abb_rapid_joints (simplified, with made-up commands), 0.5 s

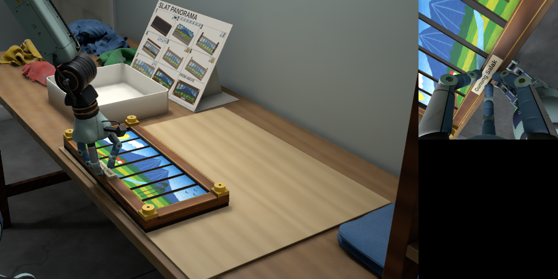R joints 29 -1 142 25 22 131, 270 -143 856, 18 -2 -98, -98 3 -18, 20, tips 0 -22 146, 13 9 145, -14 10 145. Torso joints 177. Base. Camera -250 -1373 1561, 51 75 -43, 83 -55 2
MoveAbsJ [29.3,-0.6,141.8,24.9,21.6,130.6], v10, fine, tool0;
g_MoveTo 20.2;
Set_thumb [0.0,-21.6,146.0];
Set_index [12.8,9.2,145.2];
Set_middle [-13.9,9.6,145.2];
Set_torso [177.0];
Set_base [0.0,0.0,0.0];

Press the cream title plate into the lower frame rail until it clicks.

MoveAbsJ [29.2,-0.9,141.5,24.2,22.0,131.5], v10, fine, tool0;
g_MoveTo 1.6;
Set_thumb [0.0,-16.2,144.1];
Set_index [7.7,4.1,142.9];
Set_middle [-8.6,4.5,142.9];
